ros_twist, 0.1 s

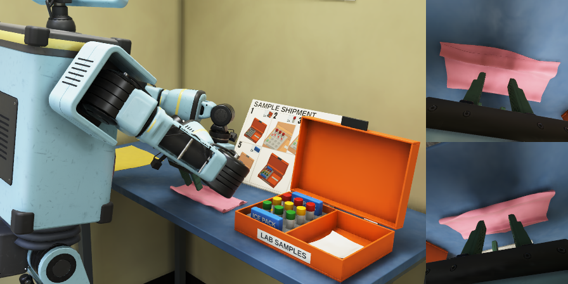R 403 -55 59, 41 0 -91, 0 100 0, 43. L 485 -51 59, -18 1 -98, 1 -100 -1, 42. Base. Camera -535 -1215 636, 63 72 -28, 76 -65 2

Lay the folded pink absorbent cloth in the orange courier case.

right_twist: {linear: {x: -0.001, y: 0.001, z: -0.007}, angular: {x: 0.00, y: 0.00, z: 0.00}}
right_gripper: {position: 0.043}
left_twist: {linear: {x: 0.002, y: -0.004, z: -0.006}, angular: {x: 0.00, y: 0.00, z: 0.00}}
left_gripper: {position: 0.042}
cmd_vel: {linear: {x: 0.000, y: 0.000}, angular: {z: 0.00}}
